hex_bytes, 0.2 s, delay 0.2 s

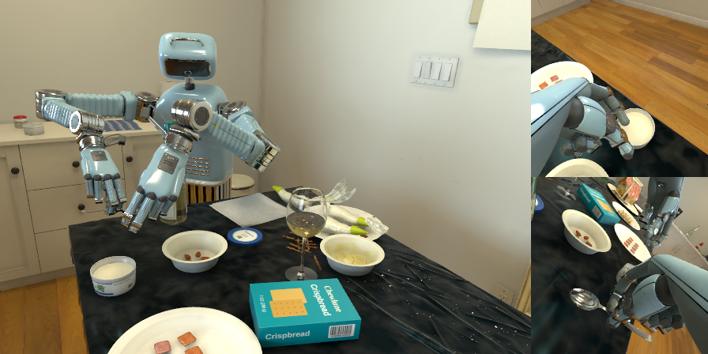R -387 419 907, -8 100 -2, 59 3 -81, 2, tips 16 77 127, 25 95 128, 7 95 128, -10 63 63, -21 61 55. L -265 356 754, -46 80 37, 6 -39 92, 32, tips 16 -65 127, 25 -114 128, 7 -113 127, -9 -63 72, -21 -60 63. Camera 513, 1 33 94, 100 -4 0

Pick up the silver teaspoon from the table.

7EB86C7B982F7DB683FFF8008008008008008008008008008008008008008008008618A18307198FB6CCB5C800800800800800800800800800800800800800800800
